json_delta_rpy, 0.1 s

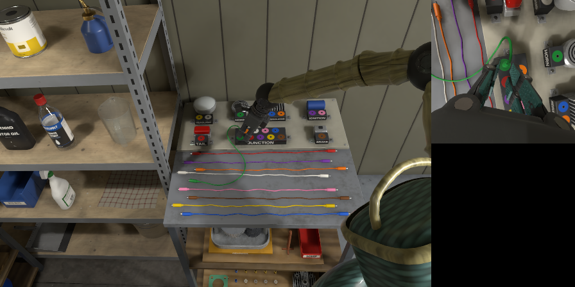R 835 87 893, 24 31 -92, 79 -62 0, 23. Base. Camera -71 274 1845, 68 -5 -73, -17 -98 -9

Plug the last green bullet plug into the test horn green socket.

{"arm": {"position": {"x": -8.5, "y": 1.9, "z": 18.4}, "rotation": {"roll": -0.1, "pitch": 0.5, "yaw": -1.5}, "grip": 0.26}}
